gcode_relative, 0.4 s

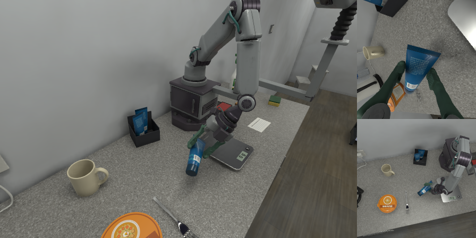R 286 240 125, 38 -42 -83, -44 70 -56, 50. Camera 682 477 539, -64 -54 -54, -65 76 2

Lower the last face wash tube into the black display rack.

G91 G1 X-5.4 Y-47.9 Z13.2 A-12.2 B7.9 C5.6 S40.4
